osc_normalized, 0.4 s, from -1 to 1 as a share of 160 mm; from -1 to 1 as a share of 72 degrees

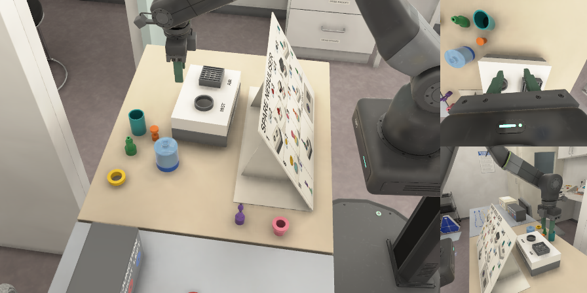R 633 -160 958, 0 0 -100, 0 -100 0, 44. Base. Camera 511 755 1737, 1 -65 -76, -100 -3 1

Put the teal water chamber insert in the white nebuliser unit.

[0.531, 0.326, -0.257, -0.005, -0.002, 0.134, -0.13, 0.000, 0.000, 0.000]
